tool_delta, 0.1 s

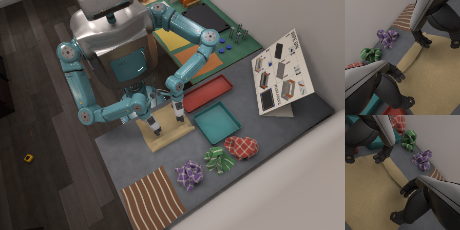R -153 953 402, -20 95 22, 61 30 -73, 54, tips 15 13 124, 21 82 125, 4 82 125. L -23 953 479, -11 95 28, -34 -30 89, 54, tips 15 -13 124, 21 -82 125, 4 -82 125. Base. Camera 1781, -4 90 44, 100 5 0

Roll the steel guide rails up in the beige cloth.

R496481511490502507495t500505500i500496500m500497500 L496520511510501493495t500495500i500504500m500503500 B500500500
